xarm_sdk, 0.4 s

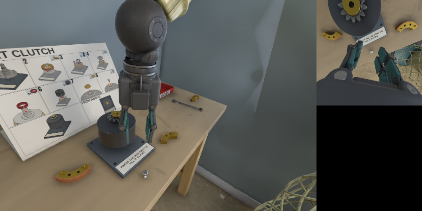R 780 -209 131, 0 0 -100, -100 2 0, 44. Camera 804 76 375, -20 -84 -50, -98 18 10
arm.set_servo_cartesian([779.6, -209.2, 131.2, -179.9, -0.2, -91.1])
arm.set_gripper_position(335)

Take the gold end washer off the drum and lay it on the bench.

arm.set_servo_cartesian([804.6, -247.3, 159.9, -180.0, -0.5, -130.7])
